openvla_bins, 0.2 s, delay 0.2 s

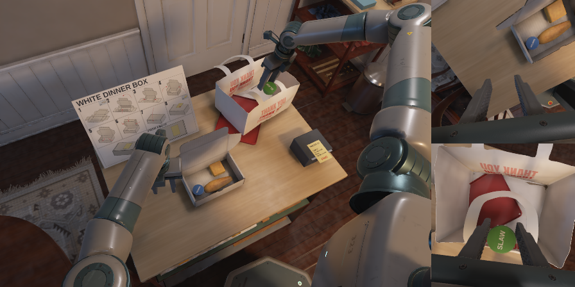R 206 -243 1218, -20 46 87, 79 -45 42, 51. L -163 145 952, -4 51 86, 99 -7 8, 46. Base. Camera 1106, 4 -51 -86

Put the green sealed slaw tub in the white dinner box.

124 165 109 128 131 131 95 128 128 128 128 128 128 92 128 128 128
